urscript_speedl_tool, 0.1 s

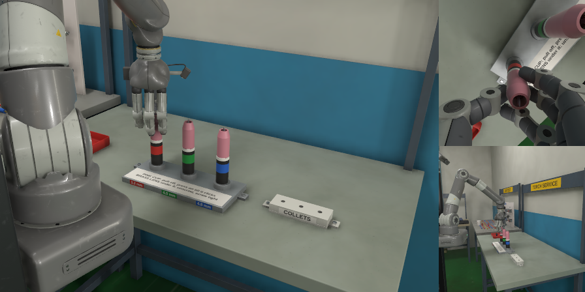R -164 428 1074, 1 100 -1, 7 -1 -100, 17, tips 0 -14 172, 30 18 178, 0 27 178, -30 -7 170. Camera 570, 1 41 91, 100 -3 0

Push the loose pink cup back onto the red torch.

speedl(in_tool([-0.001, 0.001, -0.006, 0.00, 0.00, 0.00]), a=5)
rq_move(252)
set_thumb([0.000, 0.000, 0.000])
set_index([0.000, 0.000, 0.000])
set_middle([0.000, 0.000, 0.000])
set_ring([0.000, 0.000, 0.000])
